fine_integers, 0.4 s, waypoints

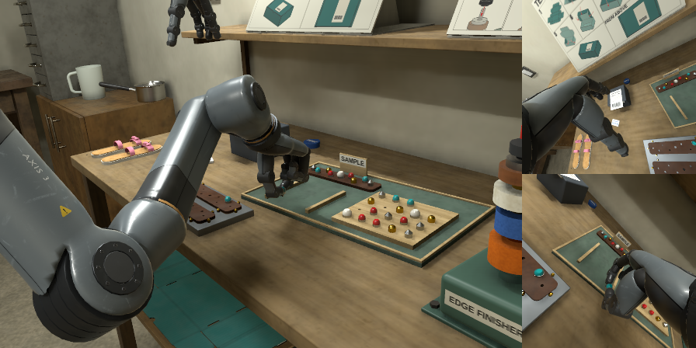R 556 -325 50, 3 -1 -100, 99 -11 3, 1, tips 17 33 107, 25 56 109, 6 45 63, -14 43 56. L 619 -94 323, 0 0 -100, -100 0 0, 96, tips 17 13 122, 29 -106 123, 6 -107 125, -18 -107 121. Camera -114 -773 392, 75 56 -35, 57 -82 -8
55598,-32548,5045,23225,20784,290,67,1715,3346,10694,2479,5649,10914,560,4479,6294,-1358,4292,5595,61868,-9407,32309,22210,-22209,-25,9600,1684,1264,12196,2906,-10598,12349,560,-10690,12459,-1799,-10703,12099

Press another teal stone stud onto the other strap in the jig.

50652,-23687,4960,24426,19278,317,0,1838,3853,10555,2477,5027,10532,560,4383,6373,-1328,4172,5727,61870,-9435,32358,22214,-22208,-2,9600,1684,1264,12196,2906,-10598,12349,560,-10690,12459,-1799,-10703,12099
